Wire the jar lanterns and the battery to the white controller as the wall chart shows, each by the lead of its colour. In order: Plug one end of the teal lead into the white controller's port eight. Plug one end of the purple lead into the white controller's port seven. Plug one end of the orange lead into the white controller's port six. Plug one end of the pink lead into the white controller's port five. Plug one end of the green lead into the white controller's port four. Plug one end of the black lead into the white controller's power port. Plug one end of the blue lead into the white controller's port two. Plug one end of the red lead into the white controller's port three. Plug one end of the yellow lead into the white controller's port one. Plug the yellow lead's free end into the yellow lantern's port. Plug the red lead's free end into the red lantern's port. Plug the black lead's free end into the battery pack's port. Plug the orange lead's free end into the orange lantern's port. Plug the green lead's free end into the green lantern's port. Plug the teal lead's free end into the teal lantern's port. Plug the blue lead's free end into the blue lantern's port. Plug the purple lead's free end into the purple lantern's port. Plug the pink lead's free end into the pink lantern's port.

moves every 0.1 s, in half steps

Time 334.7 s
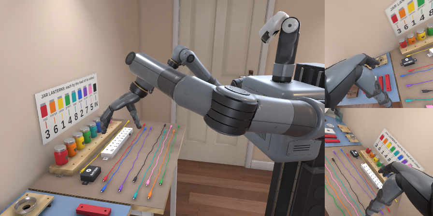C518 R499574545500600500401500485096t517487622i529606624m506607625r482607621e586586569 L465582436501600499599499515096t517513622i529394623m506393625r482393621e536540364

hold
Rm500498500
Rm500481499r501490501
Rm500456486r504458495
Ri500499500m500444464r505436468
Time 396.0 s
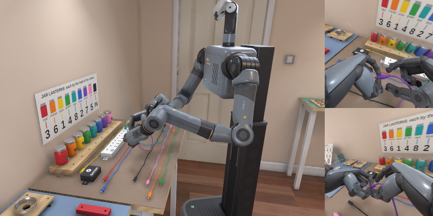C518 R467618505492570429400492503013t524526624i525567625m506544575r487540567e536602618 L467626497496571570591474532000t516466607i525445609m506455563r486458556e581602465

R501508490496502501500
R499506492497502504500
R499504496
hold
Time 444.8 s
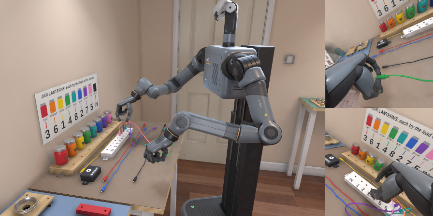C518 R447615543494596473400495502013t524525623i525567624m506544575r487540566e520587633 L493633465500599511597497523000t516466607i525445608m506455564r486458557e605599462

R547476408461498503500 L459468549535490497500
R547480408461498503500 L456476552535490497500
R547486408461498503500 L456482554535490499500
R547492412464498501500e530534462 L456488554535490499500
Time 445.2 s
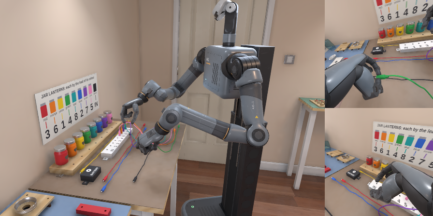C518 R457610522493584447400493502013t524525623i525567624m506544575r487540566e526595625 L483627477500593536595489528000t516466607i525445608m506455564r486458557e594602465

R546500416465498501500e532530462 L456494556535490497500
R538510429471498502500e535528465 L456496556535490497500
R532524448482500501500e532524472 L456498554535490499500t503492497r500499500
R522532471490500501500 L461500549530492500500
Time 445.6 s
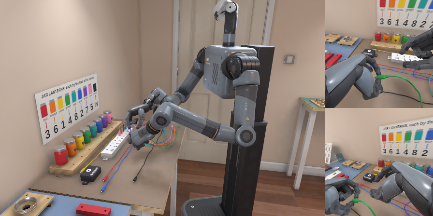C518 R465612506493572431400493502013t524525624i525567624m506544575r487540566e533600618 L474626489499581559593479531000t516466607i525445608m506455564r486458557e584605472

R512534490 L466500542526494500500
R504528501 L475500531518494499500
R502518502 L485500520512496500500
Rt500500501 L494500511
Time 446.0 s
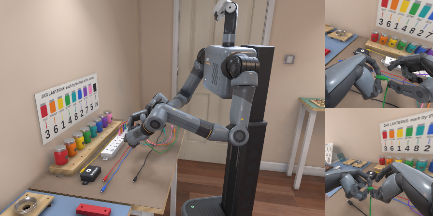C518 R467617505494571430400493502013t524526623i525567624m506544575r487540566e536602617 L468626497497571570591473531000t515465607i525445609m506455564r486457557e580606476

R500504500 L499498506
hold
hold
hold
